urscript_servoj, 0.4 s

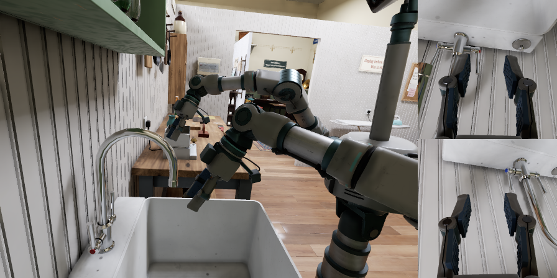R joints 145 -17 141 74 -114 -68 -54, 661 -232 1137, 45 27 -85, -30 94 14, 40. L joints 118 33 -94 93 -95 78 -120, 617 116 1083, 50 -8 -86, 5 100 -7, 40. Torso joints 285. Base. Camera 686 565 1352, -19 -94 -27, -98 18 8
servoj([2.5294, -0.3049, 2.4607, 1.2978, -1.9854, -1.1787, -0.9392]) # right
rq_move(149) # right
servoj([2.0538, 0.5712, -1.6428, 1.6201, -1.6580, 1.3551, -2.0960]) # left
rq_move(149) # left
set_torso([0.285])
set_base([0.000, 0.000, 0.0000])

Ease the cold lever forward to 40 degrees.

servoj([2.3771, -0.3203, 2.5119, 1.3079, -1.6098, -1.0194, -1.2591]) # right
servoj([1.9304, 0.5289, -1.7019, 1.5244, -1.9511, 1.0795, -2.0560]) # left
set_base([0.000, 0.000, 0.0001])
